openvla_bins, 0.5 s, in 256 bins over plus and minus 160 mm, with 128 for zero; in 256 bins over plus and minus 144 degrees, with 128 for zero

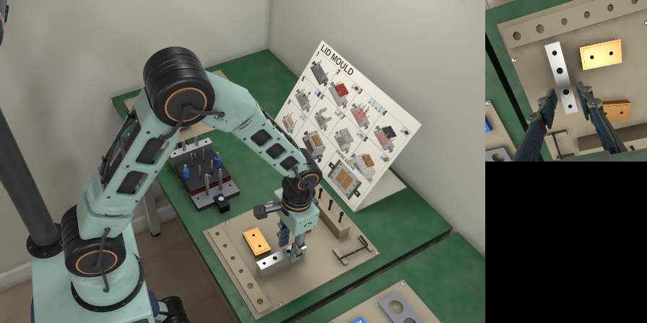R 113 207 1169, -1 68 73, -49 -64 59, 38. Base. Camera 1059, 1 -68 -73

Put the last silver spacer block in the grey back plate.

127 137 138 128 128 128 69 128 128 128
